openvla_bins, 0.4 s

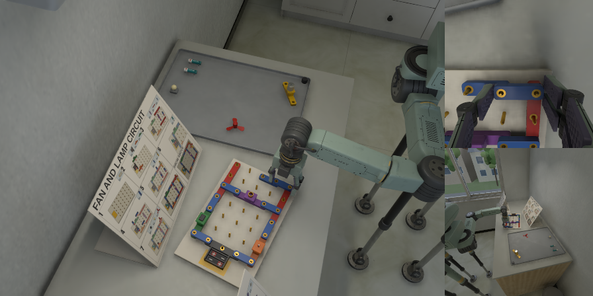R 187 106 1383, -3 58 82, 88 40 -25, 64. Base. Camera 1227, 3 -58 -82

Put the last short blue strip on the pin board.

128 127 127 128 128 128 168 128 128 128
